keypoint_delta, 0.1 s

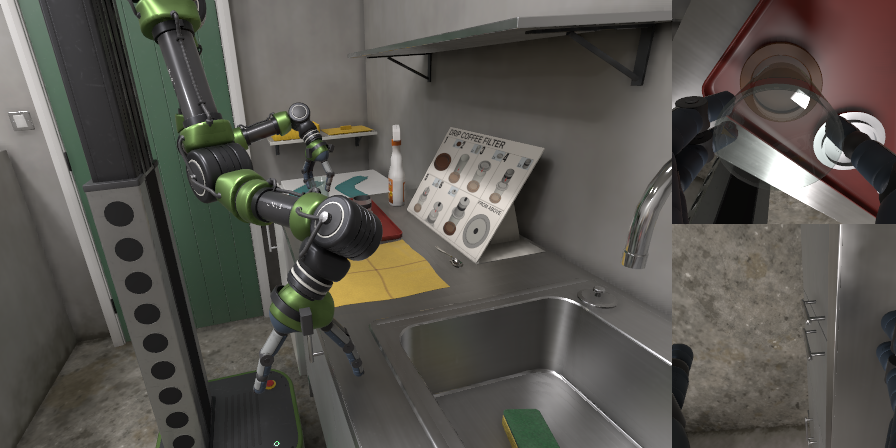R -67 419 466, 0 100 0, 97 0 24, 126, tips 0 -75 146, 12 74 147, -12 74 147. L -79 356 1285, 0 100 0, 73 0 -69, 60, tips 0 37 145, 12 -40 147, -12 -40 147. Base. Camera 453, -2 36 93, 100 6 0

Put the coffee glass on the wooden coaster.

R500500500500500500500500500 L499511500490500510511500490t500489499i500510499m500510499
